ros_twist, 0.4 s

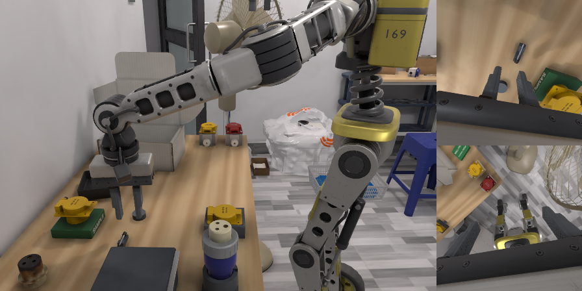R 340 -30 434, 0 0 -100, 0 -100 0, 110. L 334 634 57, 0 -1 -100, 84 54 -1, 28. Base. Camera -103 1046 449, 45 -80 -39, -87 -48 0

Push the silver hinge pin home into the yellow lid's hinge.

right_twist: {linear: {x: 0.000, y: 0.000, z: 0.000}, angular: {x: 0.00, y: 0.00, z: 0.00}}
right_gripper: {position: 0.110}
left_twist: {linear: {x: 0.015, y: 0.010, z: -0.022}, angular: {x: -0.01, y: 0.00, z: -0.19}}
left_gripper: {position: 0.028}
cmd_vel: {linear: {x: 0.000, y: 0.000}, angular: {z: 0.000}}
